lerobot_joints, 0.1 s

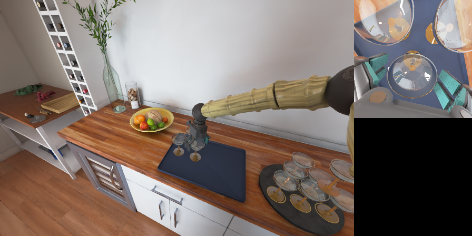R joints 116 2 53 91 -60 -57 19, 710 175 108, 0 1 -100, 80 -60 -1, 112. Torso joints 742. Base. Camera 132 37 696, 75 35 -56, 42 -91 0
{"j1.pos": 115.6, "j2.pos": 2.0, "j3.pos": 53.3, "j4.pos": 91.2, "j5.pos": -59.9, "j6.pos": -57.1, "j7.pos": 18.7, "grip.pos": 100, "t1.pos": 742.4, "forward.pos": 0.0, "left.pos": 0.0, "turn_left.pos": 0.0}

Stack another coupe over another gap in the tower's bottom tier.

{"j1.pos": 115.3, "j2.pos": 1.9, "j3.pos": 53.1, "j4.pos": 91.2, "j5.pos": -60.2, "j6.pos": -56.7, "j7.pos": 18.9, "grip.pos": 100, "t1.pos": 743.0, "forward.pos": 0.0, "left.pos": 0.0, "turn_left.pos": 0.0}
